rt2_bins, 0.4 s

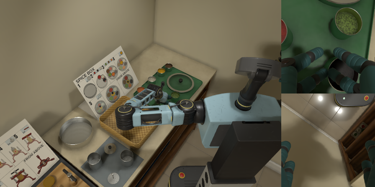R 333 -298 1079, 0 0 -100, 0 100 0, 112, tips 19 -66 131, 19 66 131, -19 66 131, -19 -66 131. L 380 282 874, 37 -38 -85, -42 -88 21, 14, tips 19 15 131, 19 -15 131, -19 -7 128, -19 7 128. Base. Camera -553 445 1986, 67 0 -74, -1 -100 0

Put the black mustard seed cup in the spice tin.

0 128 128 128 128 128 128 0 128 128 128 128 128 128 128 128 128 128 128 128 128 129 159 128 128 131 222 128 128 128 128 128 128 128 128 128 128 128 128 128 128 128
